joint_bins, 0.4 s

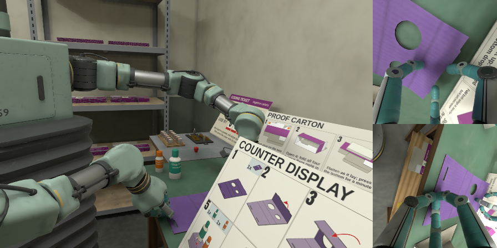R joints 63 2 -94 99 -147 65 -142, 378 216 15, 9 58 -81, 68 56 47, 0, tips 0 -4 146, 7 6 145, -6 6 145. L joints 85 54 -106 76 -114 81 110, 543 431 30, 3 3 -100, -35 94 2, 51, tips 0 33 134, 30 -16 147, -29 -16 133. Torso joints 369. Base. Camera 730 -273 413, -50 84 -22, 86 52 3

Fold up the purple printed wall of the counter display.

128 128 128 128 128 128 128 0 128 125 127 128 128 128 128 128 128 132 130 127 138 125 133 133 83 128 128 128 126 129 127 128 128 128 128 128 128 128
